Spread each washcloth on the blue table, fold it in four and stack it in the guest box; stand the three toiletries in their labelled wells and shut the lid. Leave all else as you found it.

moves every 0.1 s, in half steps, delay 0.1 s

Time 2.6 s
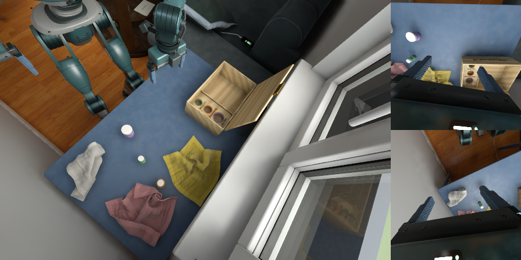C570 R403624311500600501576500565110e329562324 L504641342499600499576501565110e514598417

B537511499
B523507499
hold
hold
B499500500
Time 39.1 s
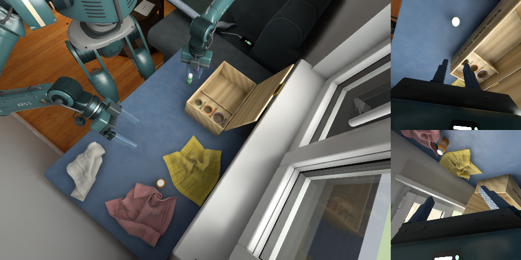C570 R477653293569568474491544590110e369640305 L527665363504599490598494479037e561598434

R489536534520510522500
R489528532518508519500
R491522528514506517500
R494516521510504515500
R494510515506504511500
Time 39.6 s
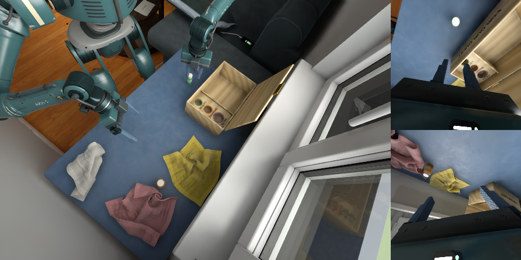C570 R474661301554582482492526596110e376642304 L527665363504599490598494479037e561598434

R496506508505502506500
R498504504
hold
R500500500
hold
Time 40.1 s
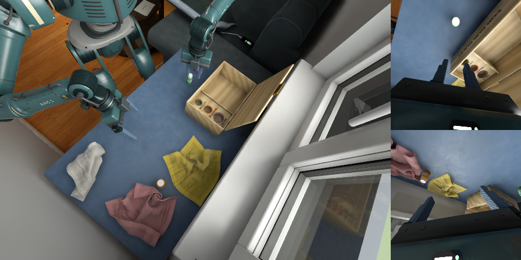C570 R473662303550585484492523597110e377642304 L527665363504599490598494479037e561598434

hold
Re506516508
Re514534517
Re518542522
Re519540523
hold
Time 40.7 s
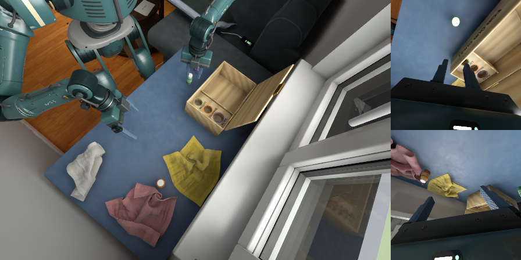C570 R473662303550585484492523597110e380650308 L527665363504599490598494479037e561598434

hold
hold
B500498500
B502493500
B504485500
B506480500
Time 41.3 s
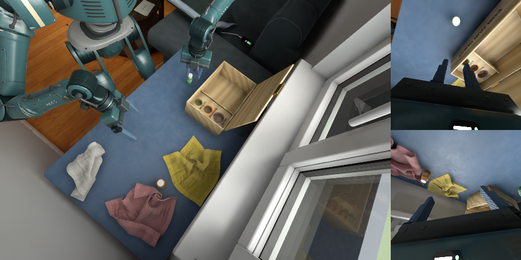C570 R472662302550585484492524597110e378651306 L526665362504599490598494479037e559598431

B505480500
B503487500
hold
hold
hold
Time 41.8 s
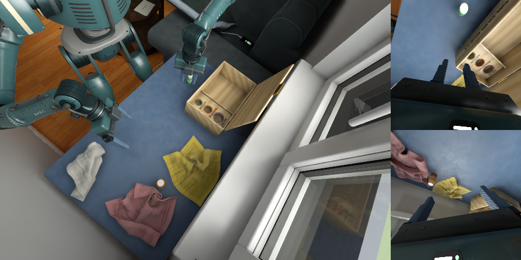C570 R468662296550585484492523597110e375651301 L522665356504599490598494479037e555598426

hold
hold
hold
hold
R500510500e500510500 L500510500e500510500
R500526500e500526500 L500526500e500526500
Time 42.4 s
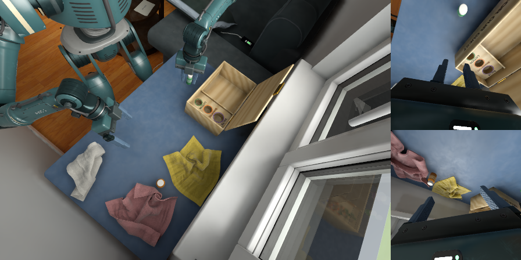C570 R468662296550585484492523597110e375652301 L522665356504599490598494479037e555599427

R500540500e500540500 L500540500e500540500
R500544500e500544500 L500544500e500544500
R500540500e502542499 L500540500e500542500
R500528500e502530499 L500528500e500530500
hold
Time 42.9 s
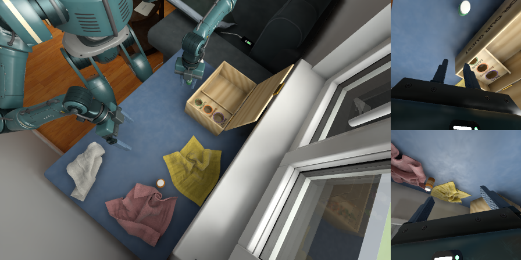C570 R468673296550585484492523597110e375662301 L522675356504599491598494479037e555609427

hold
hold
hold
hold
R511504494501496507489 L503502482503506500500
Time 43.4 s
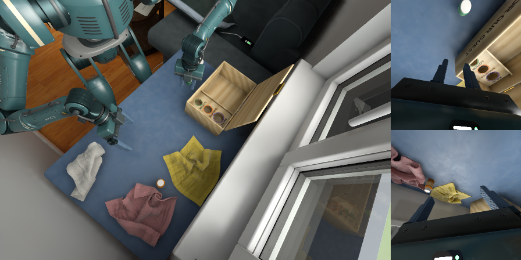C570 R468673296550585484492523597110e375662301 L522676356504599490598494479037e555609427

R522508490501494514478 L507504464503514500500
R535512482502492519500 L509506444504518502500
R542512479502490522482 L513506433506520501500
R548512477503490523500 L514506422506522501500
R551514474503490523487 L515508416506522501500
